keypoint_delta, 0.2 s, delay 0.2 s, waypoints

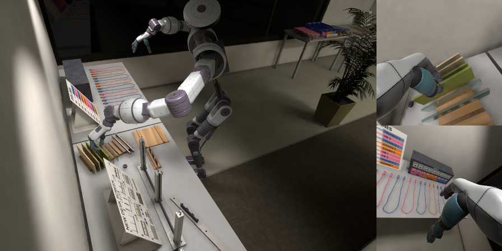R -350 799 2010, 0 100 0, -100 0 -5, 119, tips 21 -14 152, 30 130 154, 6 130 155. L -480 1050 1035, -2 100 -1, 71 2 70, 2, tips 21 -47 153, 29 -69 155, 5 -69 155. Base. Camera 1150, 5 63 78, 100 -8 0

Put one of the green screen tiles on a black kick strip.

R501499501500500499500500499t500500500i500500500m500500500 L555430455487501487493499493t502481493i500512496m500506498 B500500500
